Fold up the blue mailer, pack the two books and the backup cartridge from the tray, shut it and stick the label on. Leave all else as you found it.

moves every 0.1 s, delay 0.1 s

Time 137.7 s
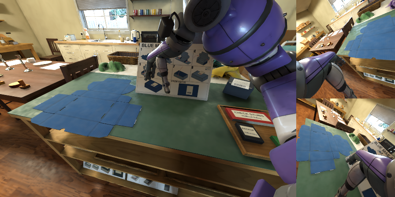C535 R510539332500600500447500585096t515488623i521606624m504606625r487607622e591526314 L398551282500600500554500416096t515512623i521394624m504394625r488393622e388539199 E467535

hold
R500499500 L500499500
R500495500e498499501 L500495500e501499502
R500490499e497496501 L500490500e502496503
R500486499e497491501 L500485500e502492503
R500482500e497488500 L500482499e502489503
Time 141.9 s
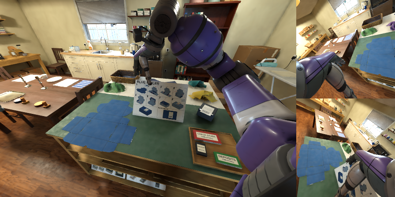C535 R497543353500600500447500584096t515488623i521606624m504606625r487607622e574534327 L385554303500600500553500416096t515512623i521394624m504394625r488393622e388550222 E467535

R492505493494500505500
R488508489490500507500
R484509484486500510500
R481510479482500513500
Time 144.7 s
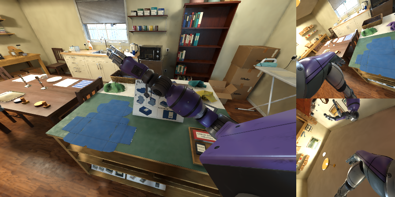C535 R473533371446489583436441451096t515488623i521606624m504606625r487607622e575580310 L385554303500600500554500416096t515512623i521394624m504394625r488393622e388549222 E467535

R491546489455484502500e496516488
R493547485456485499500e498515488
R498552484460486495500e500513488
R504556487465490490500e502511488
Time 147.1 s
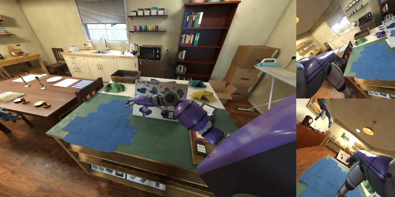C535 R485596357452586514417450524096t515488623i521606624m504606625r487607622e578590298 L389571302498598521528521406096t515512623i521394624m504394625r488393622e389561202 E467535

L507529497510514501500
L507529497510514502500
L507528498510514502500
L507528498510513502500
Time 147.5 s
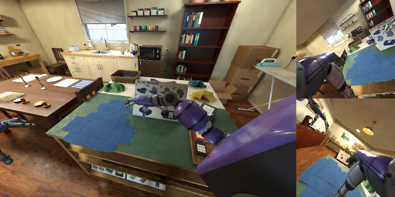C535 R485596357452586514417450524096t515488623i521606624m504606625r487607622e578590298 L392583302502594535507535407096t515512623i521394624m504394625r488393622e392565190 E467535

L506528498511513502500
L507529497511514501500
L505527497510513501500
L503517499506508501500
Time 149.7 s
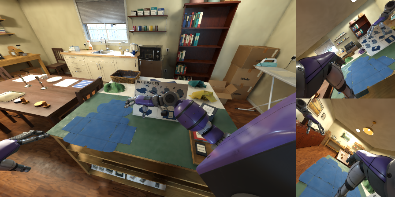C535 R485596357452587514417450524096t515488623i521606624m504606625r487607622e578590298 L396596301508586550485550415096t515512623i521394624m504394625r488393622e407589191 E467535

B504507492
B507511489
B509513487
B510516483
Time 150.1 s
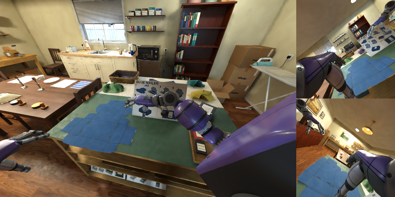C535 R485596357452586514417450524096t515488623i521606624m504606625r487607622e578590298 L396596301508586550486550415096t515512623i521394624m504394625r488393622e407589191 E467535

B512519480
L500500499 B514522477
B516524475
B517527472
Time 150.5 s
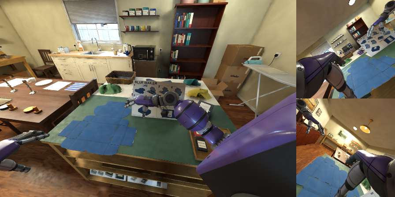C535 R485596357452586514417450524096t515488623i521606624m504606625r487607622e578590298 L396596301508586550486550415096t515512623i521394624m504394625r488393622e407589190 E467535

B518529470
B520531468
B522533465
B523534463
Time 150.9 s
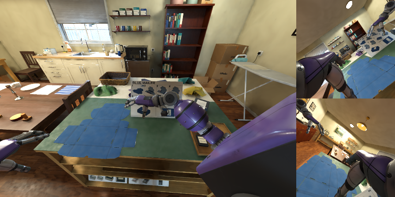C535 R485596357452586514417450524096t515488623i521606624m504606625r487607622e578590298 L396596301508586550485550415096t515512623i521394624m504394625r488393622e407589191 E467535

B524536462
B524537462
B525538460
B526538459
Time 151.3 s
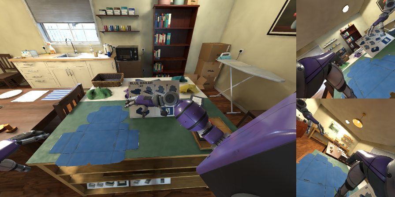C535 R485596357452586514417450524096t515488623i521606624m504606625r487607622e578590298 L396596301508586550485550415096t515512623i521394624m504394625r488393622e407589191 E467535

B526538459
B527540458
B526540458
B526540458
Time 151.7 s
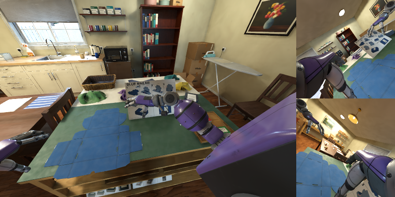C535 R485596357452586514417450524096t515488623i521606624m504606625r487607622e578590298 L396596301508586550485550415096t515512623i521394624m504394625r488393622e407589190 E467535

B526538459
B526538460
B525537461
B524536462
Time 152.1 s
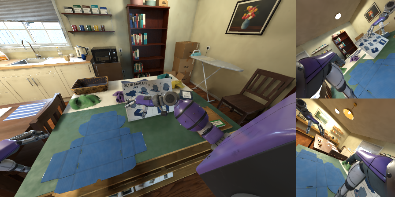C535 R485596357452586514417450524096t515488623i521606624m504606625r487607622e580590299 L396596301508586550485550415096t515512623i521394624m504394625r488393622e410589189 E467535

B523535463
B522534465
B521532467
B520530468
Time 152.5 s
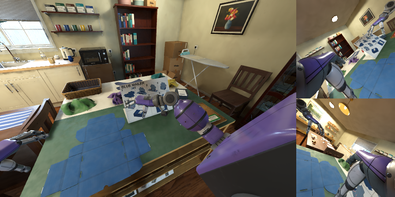C535 R485596357452586514417450524096t515488623i521606624m504606625r487607622e578590298 L396596301508586550485550415096t515512623i521394624m504394625r488393622e407589190 E467535

B518527470
B516525473
B514523476
B513521478
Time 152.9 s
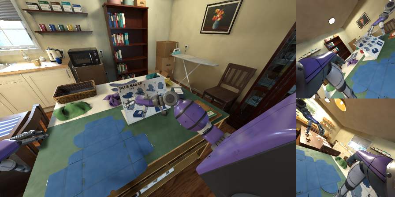C535 R485596357452586514417450524096t515488623i521606624m504606625r487607622e578590298 L396596301508586550485550415096t515512623i521394624m504394625r488393622e407589190 E467535

B512518482
B510515484
B508512487
B506509490
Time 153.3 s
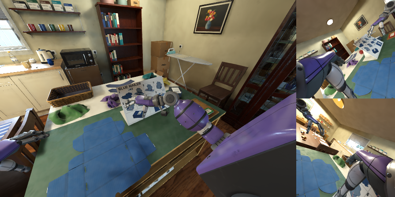C535 R485596357452587514417450524096t515488623i521606624m504606625r487607622e578590298 L396596301508586550485550415096t515512623i521394624m504394625r488393622e407589190 E467535

B503506494
hold
hold
hold
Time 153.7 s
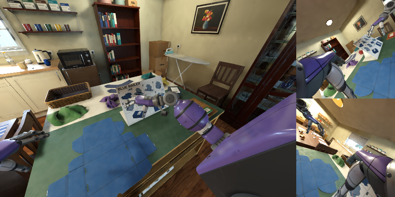C535 R485596357452587514417450524096t515488623i521606624m504606625r487607622e578590298 L396596301508586550485550415096t515512623i521394624m504394625r488393622e407589190 E467535

hold
hold
hold
hold
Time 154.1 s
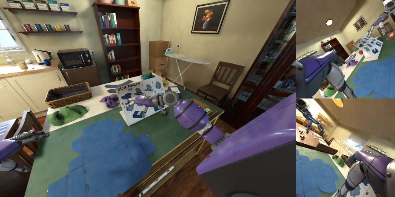C535 R485596357452587514417450524096t515488623i521606624m504606625r487607622e578590298 L396596301508586550486550415096t515512623i521394624m504394625r488393622e407589190 E467535

hold
E512508
E539526
E572549
E598566
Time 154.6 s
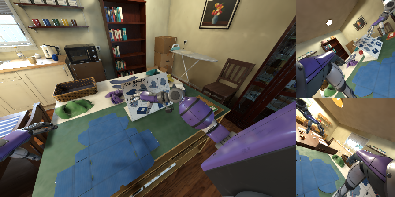C540 R501595359454587520420450534096t515488623i521606624m504606625r487607622e586589289 L405594315515586548475550417096t515512623i521394624m504394625r488393622e403587204 E474540

E607572
E593563
E562542
hold
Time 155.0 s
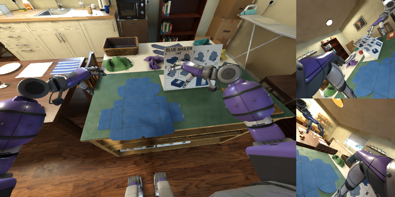C556 R552590353465587536440450563096t515488623i521606624m504606625r487607622e602584254 L447589350532586539444550434096t515512623i521394624m504394625r488393622e400582248 E498556

hold
hold
hold
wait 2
R493518505 L506518504
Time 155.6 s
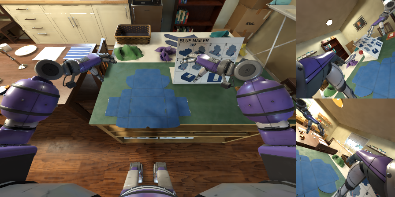C557 R557589351467587538443450565096t515488623i521606624m504606625r487607622e603583250 L452589352534586537441550436096t515512623i521394624m504394625r488393622e401582253 E500557

R486536509 L512536509
R483544512 L515546511
R483543512 L515544512
R484543511500500500500 L514544511
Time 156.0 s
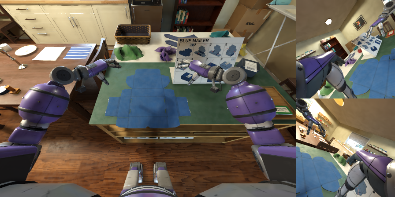C557 R551604355467587538443450565096t515488623i521606624m504606625r487607622e595589252 L456604356534586537441550436096t515512623i521394624m504394625r488393622e408588254 E500557

R487543511 L512544510
R491545510 L508545509
R495544509 L505543509
R498528505 L502528506500499501500
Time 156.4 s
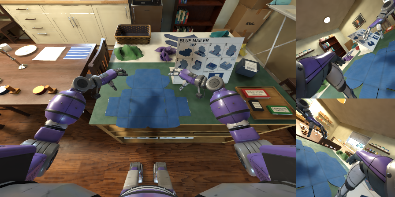C557 R546625360467587537443450565096t515488623i521606624m504606625r487607622e587594255 L461625361534586537441550437096t515512623i521394624m504394625r488393622e417593257 E500557

R499509502
R500500500
hold
R500502500 L500502500
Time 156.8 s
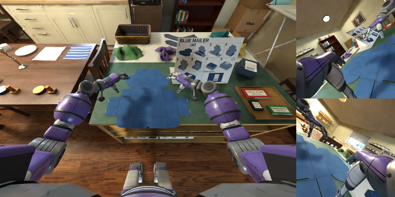C557 R546627360467587538443450565096t515488623i521606624m504606625r487607622e586594256 L461627361533587537441550436096t515512623i521394624m504394625r488393622e418593257 E500557

R501512501 L500512501
R501521502 L501521502
R500516502 L501517501
R500506501
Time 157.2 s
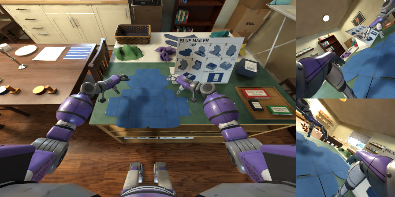C557 R546633361467587537443450565096t515488623i521606624m504606625r487607622e583595256 L461633362533587537441550436096t515512623i521394624m504394625r488393622e421594258 E500557

hold
R500500499
hold
R500501500 L500501500
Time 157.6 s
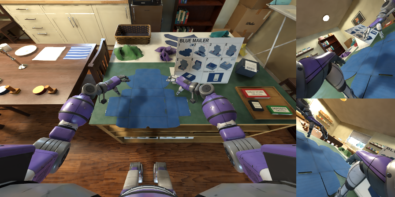C557 R546633361467587538443450565096t515488623i521606624m504606625r487607622e583595256 L461633361533587537441550436096t515512623i521394624m504394625r488393622e421594258 E500557

R500502500
R500502500 L500502500
R500502500
R500503500 L500502501
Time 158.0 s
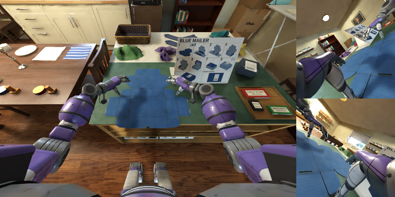C557 R546634361467587537443450565096t515488623i521606624m504606625r487607622e583595256 L461634361533587537441550436096t515512623i521394624m504394625r488393622e421595258 E500557

hold
R500501500 L500501500
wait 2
R500501500 L500501500
R500502500
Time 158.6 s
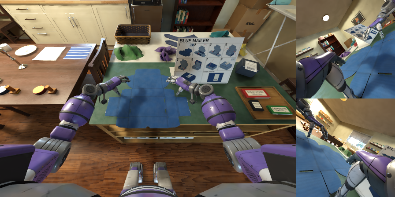C557 R546635361467587537443450565096t515488623i521606624m504606625r487607622e583595256 L461634362533587537441550436096t515512623i521394624m504394625r488393622e421595258 E500557

R500502500 L500502500
R500503500 L500502500
L500502500
L500503500
hold
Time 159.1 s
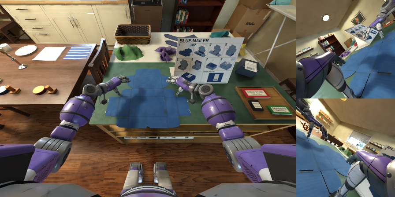C557 R546635361467587537443450565096t515488623i521606624m504606625r487607622e583595257 L461635362533587537442550436096t515512623i521394624m504394625r488393622e422595258 E500557

hold
R499503485 L500502486
R499502471 L500502472500500499500
R500502463t501497499 L500501463t501503499
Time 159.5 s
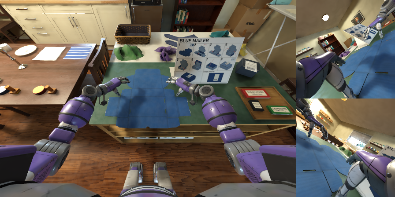C558 R546635355467587537443451565096t513491624i521606624m504606625r487607622e585596251 L461635356533587537441549436096t513509624i521394624m504394625r488393622e419595252 E500557

R500501463t502495499 L500501463t502504499
R500501464t503495498 L501501465t503505499
R500501467500499501500t503495498 L501501467500501499500
R500501473t503496499 L500500472t503504499
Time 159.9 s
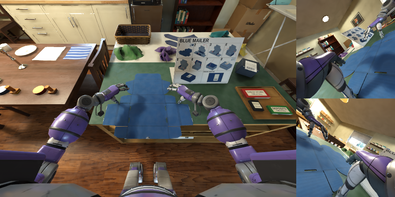C557 R546635341467587537443450565096t514487623i521606624m504606625r487607622e589596237 L461635341533587537441550436096t514512623i521394624m504394625r488393622e415595239 E500557

R499501480 L500501479
R499501489 L500501489t502503499
hold
R500502499t503497499
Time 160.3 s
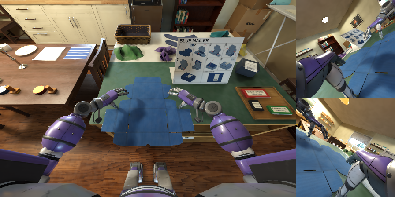C557 R546635335467587537442450565096t514488623i521606624m504606625r487607622e590596232 L461635336534587537441550436096t516513623i521394624m504394625r488393622e413595234 E500557

Lt501502499
R499499498 L500498500
R497484496500498499500 L497483504499501500500t502502500
R493469492500496498500t503498500 L491470509498502501500t500500501
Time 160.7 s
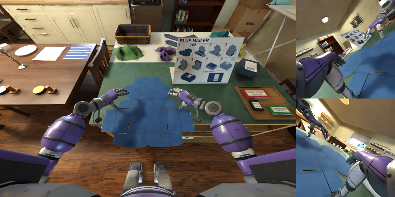C557 R545632334467587537441451564096t517485622i521606624m504606625r487607622e591595231 L460632336534587536441549436096t517515622i521394624m504394625r488393622e412594234 E500557

R486476481498491495500t499501501 L479478516494506502500t499498501
R479494470496487492500t498503501 L468496521490509503500
R476503464496485491500 L461505524488511504500
R476504463496485492500 L461508523488511505500t499499500
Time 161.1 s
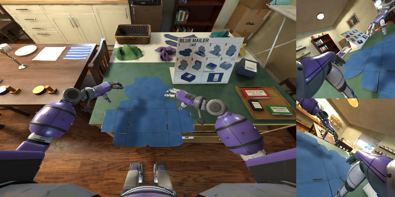C557 R537627321472592526425461553096t516487623i521606624m504606625r487607622e597591229 L446629345533593518430537439096t516513623i521394624m504394625r488393622e406587249 E500557

R477505462496484492500 L461507524488511505500
R477505463496485491500 L464507522489510504500
R476505463496484491500e500500500 L476504514493506503500
R476504463495485492500
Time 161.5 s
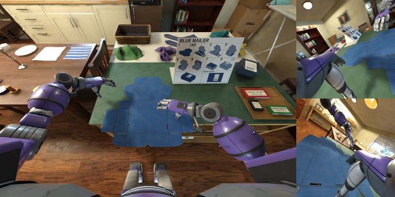C557 R528629307478596517412473539096t516488623i521606624m504606625r487607622e598590228 L435631352530595503422527444096t515512623i521394624m504394625r488393622e407580268 E500557

R476504462495485491500 L498501500500500501500
R476505463496485491500
R476505463496484492500
R476504463495485492500 L500500500
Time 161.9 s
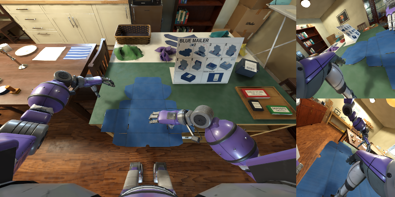C557 R518631291488599507403487519096t516488623i521606624m504606625r487607622e596591230 L434631352530595503421526444096t515512623i521394624m504394625r488393622e408580269 E500557

R475505462495485491500
R477504465496486492500e481512506
R486502478498491495500
R495501492499496498500
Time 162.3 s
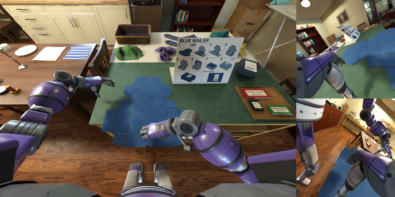C557 R510633277499600501400499501096t516488623i521606624m504606625r487607622e590595233 L434631352529596503421526444096t515512623i521394624m504394625r488393622e408580268 E500557

hold
hold
R500500500
hold
hold
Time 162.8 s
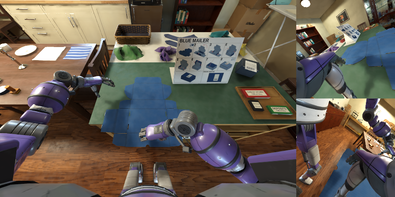C557 R510633277499600500400499500096t516488623i521606624m504606625r487607622e590596233 L434631352529596503421526444096t515512623i521394624m504394625r488393622e407580268 E500557

hold
Lt503498501i500498499
Lt529481503i501490496m500493499r500498499
Lt555451492i503474485m500482496r499488496
Lt556423472i505467477m500468489r497480491
Lt524410455i505472477m500463480r495468480
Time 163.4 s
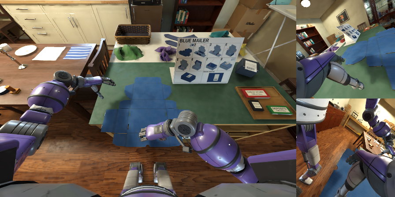C557 R510633277499600500400499500096t516488623i521606624m504606625r487607622e590596233 L434631352529596503421526444081t568470617i524373613m504375622r486382618e407580268 E500557

Lt491428458m500476485
Lm500489491
Lt483484492m500494494r499493493
Lt492495498
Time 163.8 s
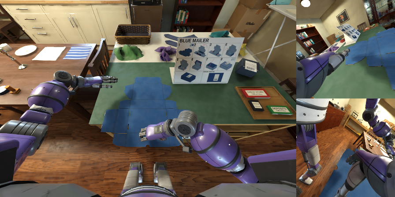C557 R510633277499600500400499500096t516488623i521606624m504606625r487607622e590596233 L434631352529596503421526444029t561399576i527360601m504351606r482357600e407580268 E500557

Lt520511497r500498497
Lt520510497
Lt521512497
Lt519513496
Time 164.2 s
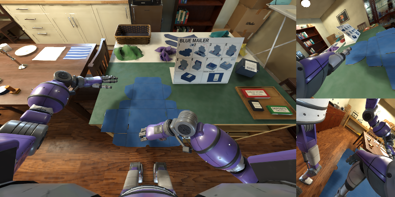C557 R510633277499600500400499500096t516488623i521606624m504606625r487607622e590596233 L434631352529596503421526444039t578408573i527360601m504347602r482355597e407580268 E500557

Lt516513496
Lt512511496
Lt510510497
Lt512513496
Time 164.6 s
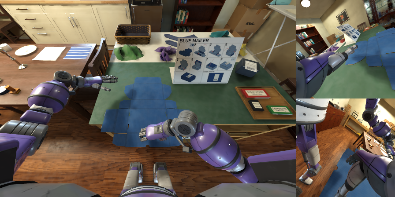C557 R510633277499600500400499500096t516488623i521606624m504606625r487607622e590596233 L434631352529596503421526444053t594422569i527360601m504347602r482355597e407580268 E500557

Lt513515495
Lt512515494
Lt510514494
Lt509515494
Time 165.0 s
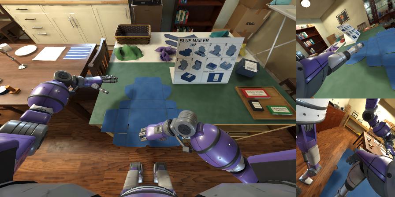C557 R510633277499600500400499500096t516488623i521606624m504606625r487607622e590596233 L434631352529596503421526444070t609439563i527360601m504347602r482355597e407580268 E500557

Lt509517493
R499506499 L500506500t507516493
R498519497 L500517499t506517493
R498526496500501500500 L501527499t506520491
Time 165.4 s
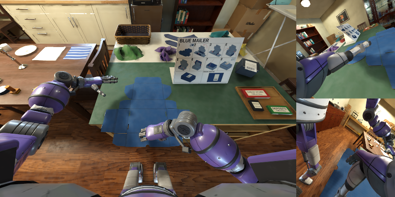C557 R509637276499600500400499500096t516488623i521606624m504606625r487607622e590596232 L434634352530595503421526444089t618458554i527360601m504347602r482355597e409581269 E500557

R499523497 L501530499t505521490
R500517499 L500529499t503518491
R500515500 L500529499
R500512500 L504527499
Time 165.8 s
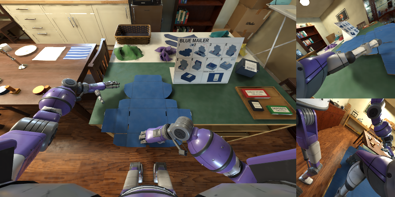C557 R509645276499600500400499501096t516488623i521606624m504607625r487607622e589596230 L434647351530595503422526444096t623480544i527360601m504347602r482355597e414583273 E500557

L511519500
R500501499 L518511500
L523505500
L525502499
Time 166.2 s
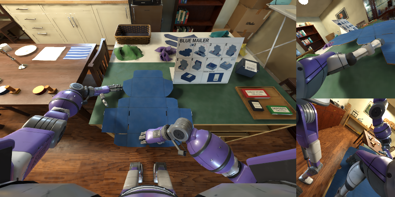C557 R509646275499600500400499501096t516488623i521606624m504607625r487607622e589596229 L441652351530595503421526444096t623482543i527360601m504347602r482355597e419585273 E500557

L525500499
L521500500
L511500500
hold
